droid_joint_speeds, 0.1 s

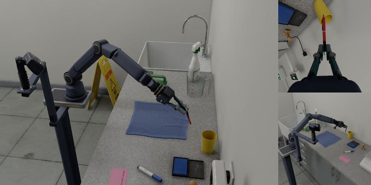R joints 20 40 -11 73 58 16 -30, 759 -277 1150, 82 -24 -53, 48 79 39, 8. Camera 763 -1401 1947, -16 83 -53, 98 17 -2

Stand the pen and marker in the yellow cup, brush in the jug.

[-0.15, 0.27, -0.09, -0.45, -0.29, -0.10, -0.25, 0.92]
